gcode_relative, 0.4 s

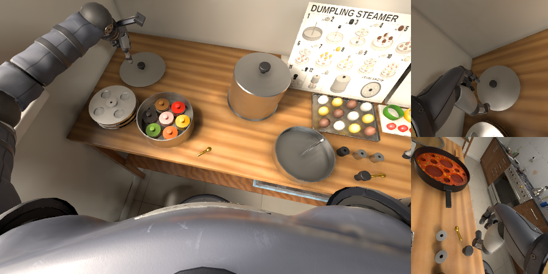R 227 -602 1002, -1 0 -100, -76 -65 1, 8, tips 17 30 106, 18 63 108, 6 44 74, -10 40 66, -22 39 60. L 689 260 1013, 0 0 -100, -98 -18 0, 39, tips 15 -10 124, 15 -84 125, 6 -43 74, -10 -40 66, -21 -39 59. Base. Head -2 66. Camera 109 -2 1519, 41 -1 -91, -4 -100 0

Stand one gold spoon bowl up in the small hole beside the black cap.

T1 G91 G1 X-2.5 Y-4.4 Z-73.0 A0.2 B0.1 C-13.0 S8.5
T2 G91 G1 X0.0 Y0.0 Z0.0 A0.0 B0.0 C0.0 S38.9
